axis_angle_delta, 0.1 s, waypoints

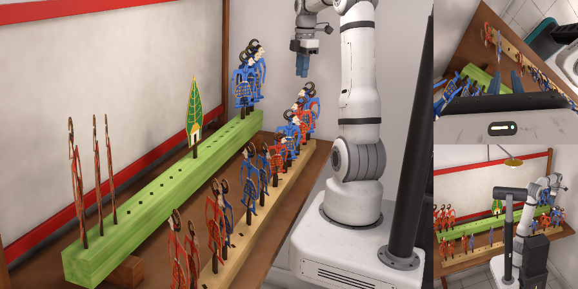R 339 -404 1119, 0 2 -100, -74 67 1, 22. Base. Camera -90 1073 1468, 42 -82 -38, -89 -46 0

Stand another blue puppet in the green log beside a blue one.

position: -1.9 -4.6 -1.4; rotation: -0.07 -0.04 -1.00 4.9
